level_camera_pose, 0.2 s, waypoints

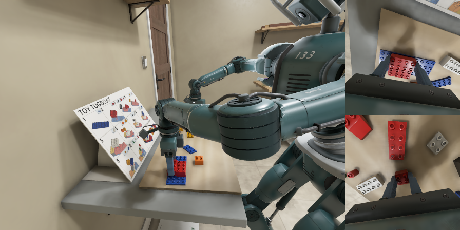R 119 372 1003, 0 100 0, -86 0 51, 31. L -28 361 514, 0 100 0, 10 0 99, 63. Base. Camera 401, -2 32 95, 100 7 0
R530593501500600500414500551031 L493590378500600500510500599063 B500500500

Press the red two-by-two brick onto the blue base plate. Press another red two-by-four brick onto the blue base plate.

R530593501500600500414500550020 L493592378499600499511501599051
